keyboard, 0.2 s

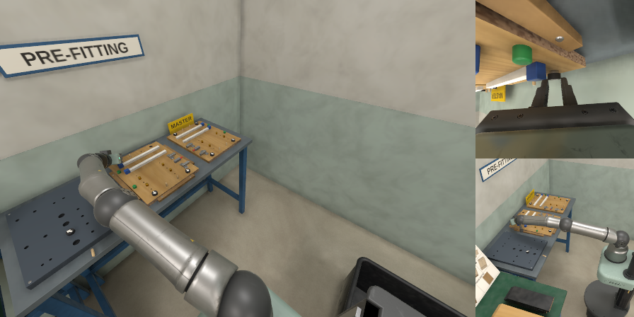R -617 582 709, -19 56 81, -97 0 -23, 22. Base. Camera 609, 0 63 77, 100 0 0

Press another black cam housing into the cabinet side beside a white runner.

> f2 k1 q2 x22
